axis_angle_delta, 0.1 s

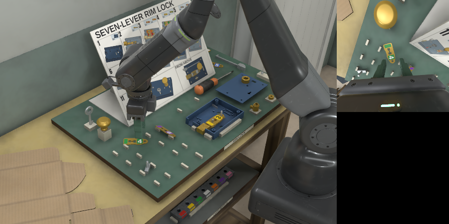R 525 89 885, -1 0 -100, 40 -92 0, 38. Base. Camera -36 885 1694, 40 -68 -61, -85 -52 2

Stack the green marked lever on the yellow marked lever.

position: 1.0 1.3 -0.7; rotation: 0.03 -0.03 1.00 9.5
base: 0.0 0.0 0.0
